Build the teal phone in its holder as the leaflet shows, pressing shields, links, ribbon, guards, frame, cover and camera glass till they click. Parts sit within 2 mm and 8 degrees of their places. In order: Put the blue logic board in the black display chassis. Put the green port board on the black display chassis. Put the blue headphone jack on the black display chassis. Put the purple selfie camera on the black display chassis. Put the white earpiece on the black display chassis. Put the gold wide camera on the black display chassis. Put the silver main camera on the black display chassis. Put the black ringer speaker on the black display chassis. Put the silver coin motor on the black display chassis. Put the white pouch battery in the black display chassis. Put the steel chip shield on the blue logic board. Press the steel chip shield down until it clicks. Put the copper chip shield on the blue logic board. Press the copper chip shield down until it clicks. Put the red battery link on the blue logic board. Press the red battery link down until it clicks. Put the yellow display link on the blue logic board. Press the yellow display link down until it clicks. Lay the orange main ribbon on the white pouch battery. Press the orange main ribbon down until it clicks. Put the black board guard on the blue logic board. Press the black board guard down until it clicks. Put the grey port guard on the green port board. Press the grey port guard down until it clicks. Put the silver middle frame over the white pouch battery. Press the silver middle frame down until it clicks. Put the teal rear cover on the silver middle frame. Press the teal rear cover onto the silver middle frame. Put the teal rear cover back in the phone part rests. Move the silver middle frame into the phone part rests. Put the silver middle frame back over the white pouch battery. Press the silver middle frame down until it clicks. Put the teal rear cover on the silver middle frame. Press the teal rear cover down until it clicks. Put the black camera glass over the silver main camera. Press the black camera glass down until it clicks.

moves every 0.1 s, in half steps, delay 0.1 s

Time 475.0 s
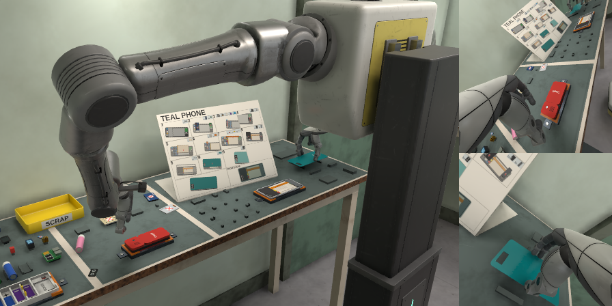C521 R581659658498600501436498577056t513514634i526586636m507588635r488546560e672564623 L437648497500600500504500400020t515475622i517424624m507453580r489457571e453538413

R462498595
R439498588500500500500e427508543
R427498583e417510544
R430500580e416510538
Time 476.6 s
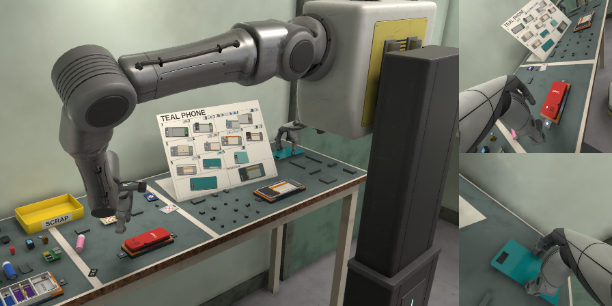C521 R563666687498600501436498577057t513514634i525587636m507589635r489544566e648571633 L437648497500600499504499400020t515475622i517424624m507453580r489457571e453538412

Rt499497500r500499506
Rt499497500m500501500
hold
hold
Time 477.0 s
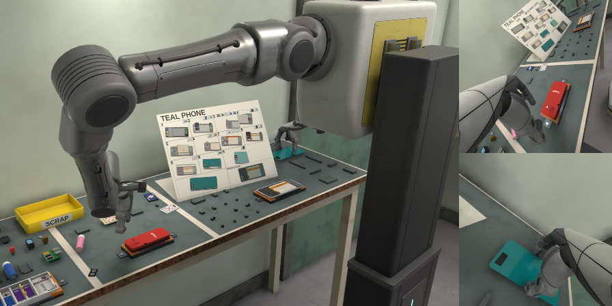C521 R563666687498600501436498577062t512511634i526590636m507590635r489543571e648571633 L437648497500600499504499400020t515475622i517424624m507453580r489457571e453538412

R501494498
R501488498t500500501
R502476499t500501500
R502466499t500501500
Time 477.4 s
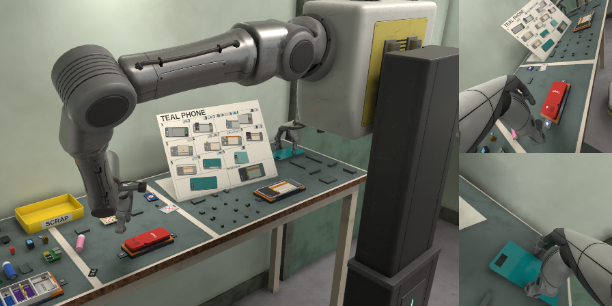C521 R563664687498600501436498577062t512511634i526590636m507590635r489543572e649570633 L437648497500600499504499400020t515475622i517424624m507453580r489457571e453538412

R502458499
R501458498
R504470499
hold
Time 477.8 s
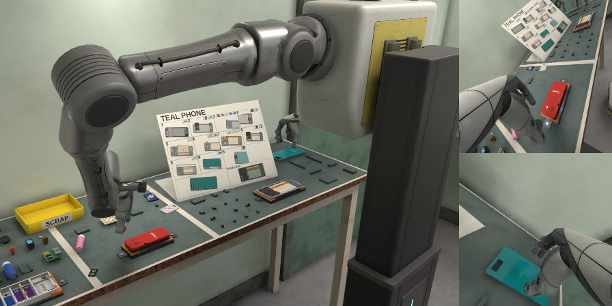C521 R563657687498600501436498577062t512512634i526590636m507590635r489543572e651564635 L437648497500600499504499400020t515475622i517424624m507453580r489457571e453538412

hold
hold
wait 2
R499496498
hold
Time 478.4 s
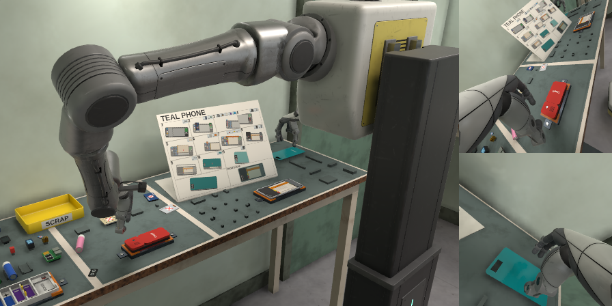C521 R563656687498600501436498577062t512512634i526590636m507590635r489543572e651564635 L437648497500600499504499400020t515475622i517424624m507453580r489457571e453538412

hold
hold
Lt500498501i499495501m500500501
Lt503479504i499480504m499501516r500501507
Lt508451499i502447499m497469549r499491536
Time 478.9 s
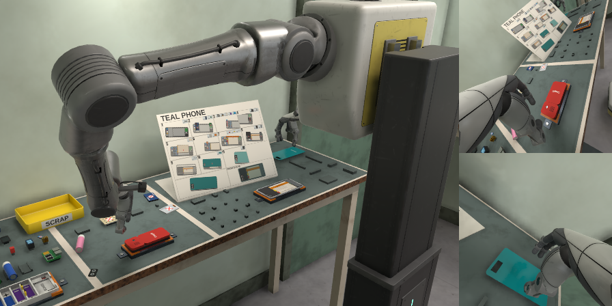C521 R563656687498600501436498577062t512512634i526590636m507590635r489543572e651564635 L437648497500600499504499400019t516471624i517417625m506454584r489457573e453538412

Lt512434487i505438489m497412548r495446557
Lt512442477i509450482m499389516r493399534
Li509477486m501416485r493397497
Li507490491m501465480
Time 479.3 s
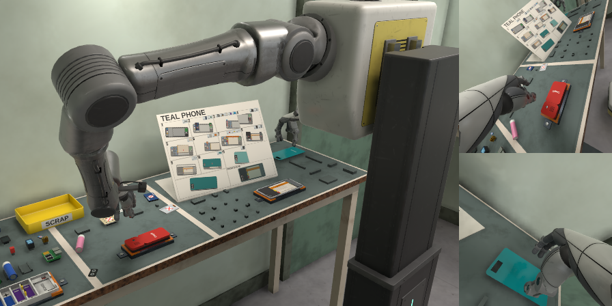C521 R563656687498600501436498577062t512512634i526590636m507590635r489543572e651564635 L437648497500600499504499400035t529402608i525353612m504348623r482366623e453538412

Li503500500m500493494r499484488
Lt499505501i495524518m499523514r500504504
Lt497521499i490558529m499574516r502547522
Lt494540490i491585522m501604480r506593503
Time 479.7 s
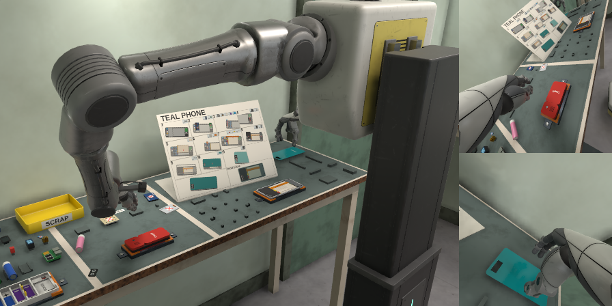C521 R563656687498600501436498577062t512512634i526590636m507590635r489543572e651564635 L437648497500600499504499400015t529403604i522374628m504370633r481359619e453538412

Lt494547484i496570508m503583451r508597462
Lt496532484i501546497m502538451r506561445
Lt499512487i502522496
Lt500504496
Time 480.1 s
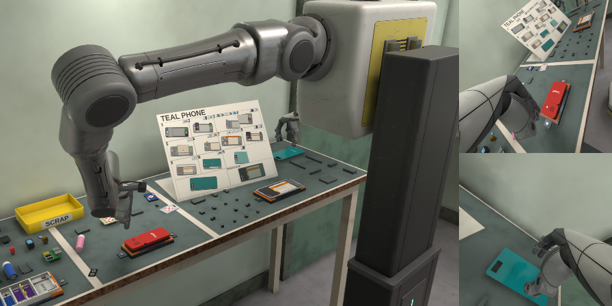C521 R563656687498600501436498577062t512512634i526590636m507590635r489543572e651564635 L437648497500600499504499400000t523449589i518445635m506452583r489456578e453538412

Lt500503498i500503499m500501497r500500494
Rt500499500i500501500m500499500
Rt499495501i498507501m499487495 Lt500502499r500500497
Rt498487501i495515501m499468479 Lt500501499i500501500
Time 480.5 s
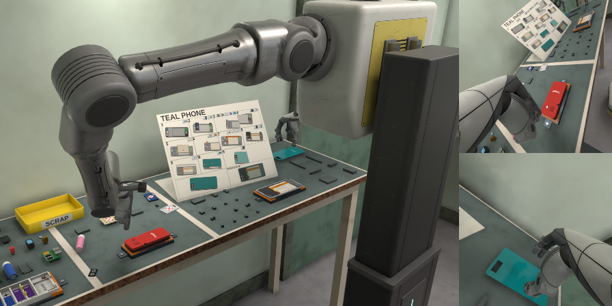C521 R563656687498600501436498577063t512510634i525592636m506587635r489543572e651564635 L437648497500600499504499400000t523451587i519448634m506453581r489456572e453538412

Rt497482499i493519499m500462459 Li500501500
Rt498484498i493515497m501472456
hold
hold
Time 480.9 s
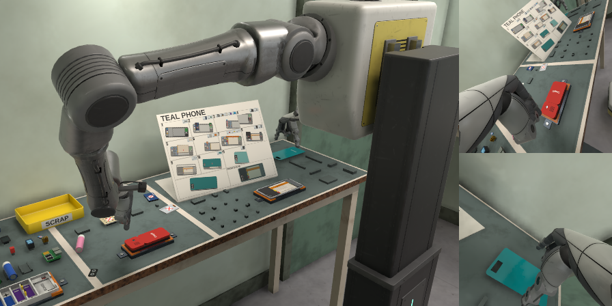C521 R563656687498600501436498577071t509491633i517610635m507548587r489543572e651564635 L437648497500600499504499400000t523452587i519449634m506453581r489457572e453538412

Ri499502499m500499493
Rm500500495
R502498487t501506501i500498500 L511500507502502499500
R502500466498500501500t502509501i500495500 L527500521504504499500
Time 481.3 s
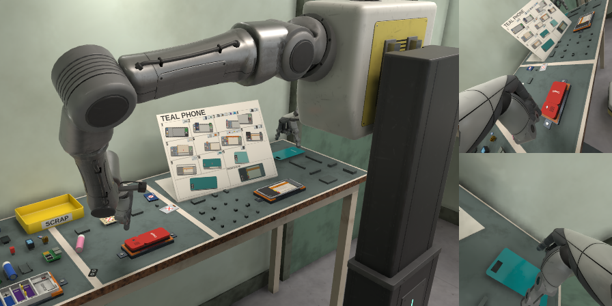C521 R563656686498600501436498577069t509491633i516607636m507547581r489543572e651564635 L438648497501600500504500400000t523452587i519449634m506453580r489457572e453538413

R504502438t502512501i500493500 L550502539505504496500
R504502411497500503500t502511500i500495499e528510483 L568502557506506494500
R503502394495500506500t502510498e533514479 L581504567508508491500
R504504390495500506500t502509495i500496499 L584504570508508491500
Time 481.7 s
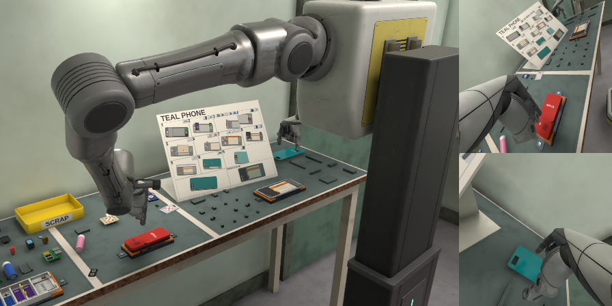C521 R563657670496600499436498577050t511506634i517598636m507547580r489543572e657566631 L450649508505600504499504400000t523452587i519449634m506453580r489457572e451543417

R504506390495500504500t502509492i499493496 L585504572508508491500
R503504388495500504500t503510490i500490493 L583502573508508493500
R503504388493500504500t502510493i500490490 L585504572508508493500
R503504388t502510496i500491491e517526474 L585504572508508491500
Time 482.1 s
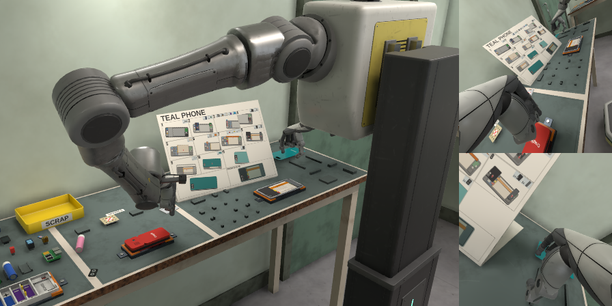C521 R563658647493600496437499577032t514519624i516587629m507547580r489543572e663572625 L468650523510599509494510401000t523452587i519449634m506453580r489457572e447551426

R502504389495498504500i500491495e513528475 L585504572508508491500e481550562
R502504391495498504500i501490498e512534471 L585504572510508493500e486552565
R504506390493500504500i501490500e512540465 L585506572510508493500e492558563
R504504390495500504500t500502500i501490500e510542464 L583504573508508493500
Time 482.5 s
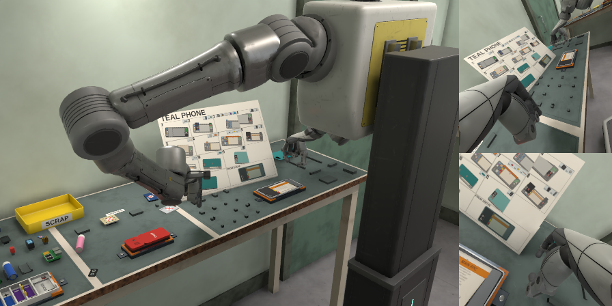C521 R563658624491599493436500577020t515525622i517575624m507547580r489543572e666579618 L486652538516598514489516402000t523452587i519449634m506453580r489457572e444562439

R503504388495500504500t501503500i501495500e507544460 L585504572508508493500
R504504390495498504500t501505500i501494500e506546456 L584504570510508493500
R502508403495500504500t501505500e504544457 L584504570510508493500
R502514430497500503500t501505500 L582504571510508493500
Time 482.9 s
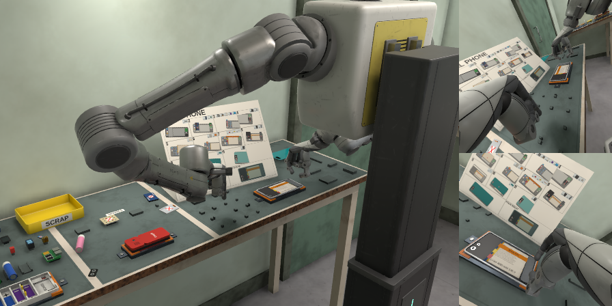C521 R563660602488599490436500577011t516530622i518567624m507547580r489543572e668588609 L503653553522596519485523404000t523452587i519449634m506453580r489457572e445575453

R500516460t501505500 L583504573510508493500
R502516485t500503499i500497498 L583504573508508493500
R501512498498500501500t500508498i501491496m500500497r500500497 L585504572508508493500
R502508499t500501500i500501500m499500500r499500500 L585504572511508495500
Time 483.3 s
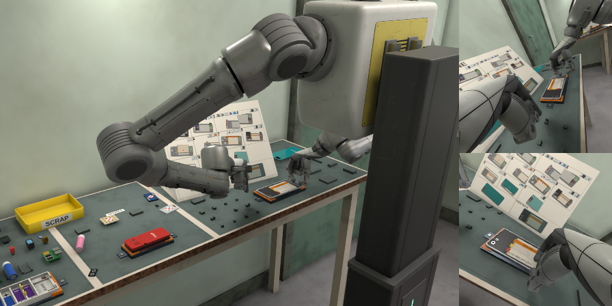C521 R562663597487599489436501577004t517535622i519563622m507547580r489543571e668591606 L521654569529593523480529406000t523452587i519449634m506453580r489457572e451587468

Rt500500501m500500501r500500501 L582504571511506495500e546558570
Ri499505502r500500501 L582504571511506495500e549552571
L582506571510506493500e556550567
L582508571510508493500e565552562
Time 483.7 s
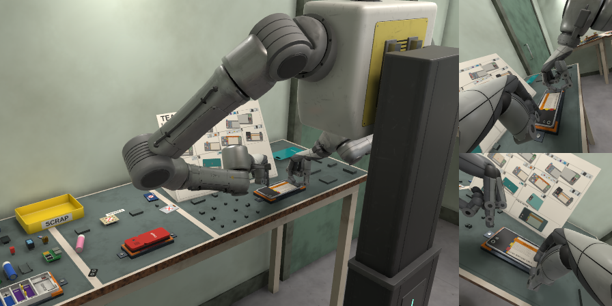C521 R563663597487599488436501577005t517535622i518566624m507547580r489543571e668591606 L539655584534590528477537410000t523452587i519449634m506453580r489457572e462598482

L569516556509506495500e563550543
L542526533507504496500e555544517
L518528511505502496500e541532496
L504520501
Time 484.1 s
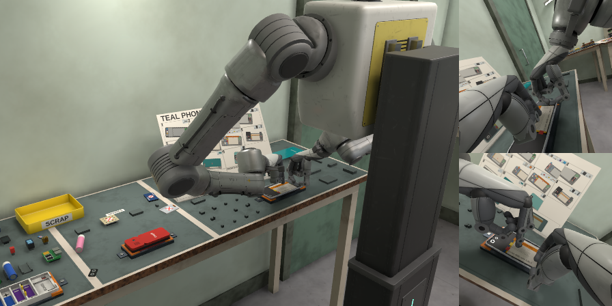C521 R563663598487598488436501577005t517535622i518566624m507547580r489543571e668592606 L549660593538587531475542413000t523452587i519449634m506453580r489457572e473607488

L499514496
hold
L499502498502500499500
hold
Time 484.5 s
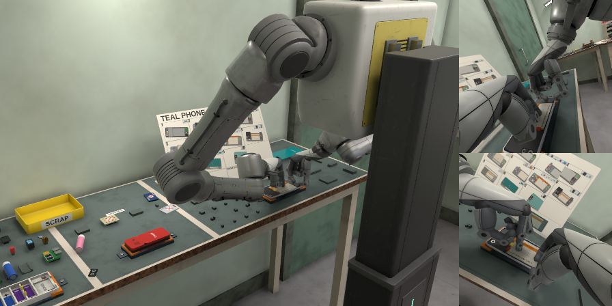C521 R563663598487598488436501577005t517535622i518566624m507547580r489543571e668591606 L549662593538587532475542413000t523452587i519449634m506453580r489457572e475608486

hold
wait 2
L499500498
hold
hold
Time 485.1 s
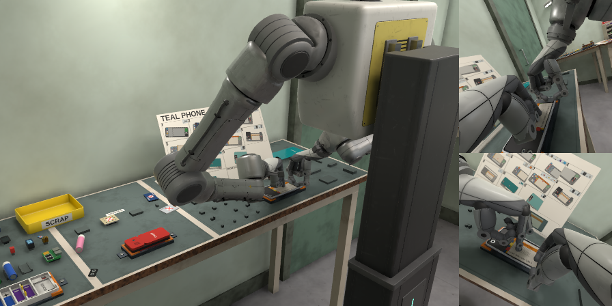C521 R563663598487598488436501577005t517535622i518566624m507547580r489543571e668591606 L549662593538587532476543413000t523452587i519449634m506453580r489457572e475609486

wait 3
L499498496
hold
R499498496 L499498496
hold
hold
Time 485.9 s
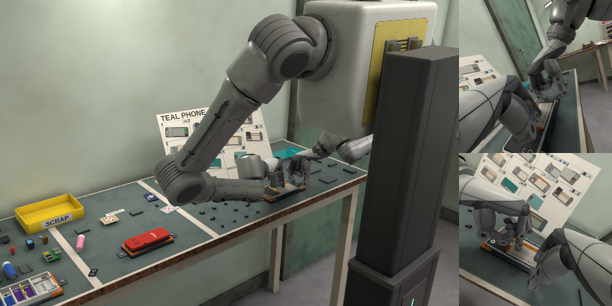C521 R563663597487598488436501577005t517535622i518566624m507547580r489543571e668592606 L549662592538587532476543413000t523452587i519449634m506453580r489457572e475609486

R491502492 L501504496497492497500
R483506484502498501500 L500510494494486495500
R482510482 L502512493
R488512487 L501510496499496498500
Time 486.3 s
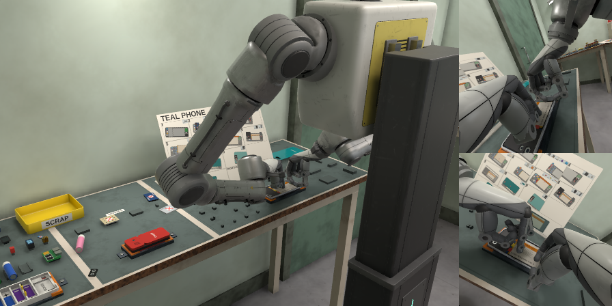C521 R560664596487599489436500577005t517535622i518566624m507547580r489543571e666595604 L549664592538587532482541411000t523452587i519449634m506453580r489457572e478611484

R494512494 L501510498
R497512497 L499508498
R501510498 L499506498
R501508498 L499506498i500499500
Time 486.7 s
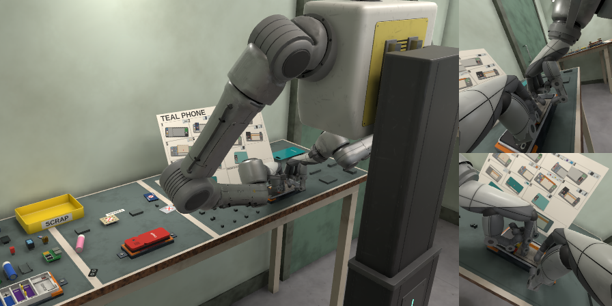C521 R559667595487599489436500576005t517535622i518566624m507547580r489543571e665596603 L549665592539586532482541411000t523452587i519449634m506453580r489457572e479612483

hold
L499506498
Li499498501
Rt501504500i500498501 Li500499500
Rt501505500i500497501 Li499497501
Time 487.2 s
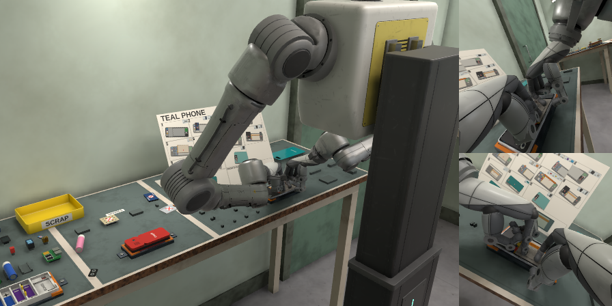C521 R559668595487599489436499577005t517535622i519565623m507547580r489543571e665596603 L549665592539586532482541411000t523452587i519449634m506453580r489457572e480612482

Rt501505500i500497501
Rt501505500i500496501
Rt501505500i500496501
Rt501505500i500496501
